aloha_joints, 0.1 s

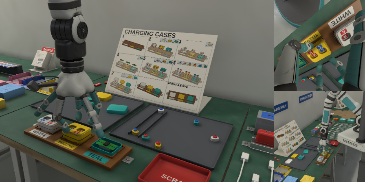R joints -29 38 133 0 9 7, 365 171 57, -1 -1 -100, 92 39 -1, 61, tips 0 -39 146, 113 -37 129, 23 31 147, -23 31 147, -112 -37 129. Torso joints 781. Base. Camera 136 -395 370, 57 74 -35, 79 -61 2
[-0.509, 0.663, 2.322, -0.005, 0.163, 0.115, 0.39, 0.000, -0.039, 0.146, 0.113, -0.037, 0.129, 0.023, 0.031, 0.147, -0.023, 0.031, 0.147, -0.112, -0.037, 0.129, 0.781, 0.000, 0.000, 0.000]

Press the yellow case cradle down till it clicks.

[-0.504, 0.653, 2.330, -0.005, 0.167, 0.110, 0.29, 0.000, -0.029, 0.146, 0.113, -0.037, 0.129, 0.018, 0.025, 0.147, -0.018, 0.025, 0.147, -0.113, -0.037, 0.129, 0.781, 0.000, 0.000, 0.000]
